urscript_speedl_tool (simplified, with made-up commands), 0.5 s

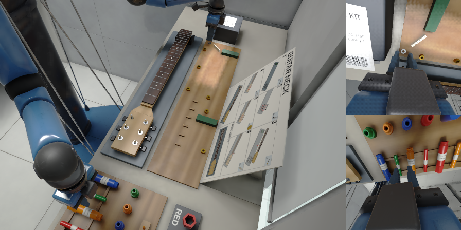R -206 659 192, 0 100 0, -35 0 -94, 23. L 198 696 936, 0 100 0, -35 0 -94, 23. Base. Camera 742, 3 82 57, 100 -3 0

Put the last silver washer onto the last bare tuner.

right: speedl(in_tool([0.000, 0.000, 0.000, 0.00, 0.00, 0.00]), a=5)
right: rq_move(191)
left: speedl(in_tool([0.003, 0.000, 0.053, 0.00, 0.00, 0.00]), a=5)
left: rq_move(191)
set_base([0.000, 0.000, 0.000])
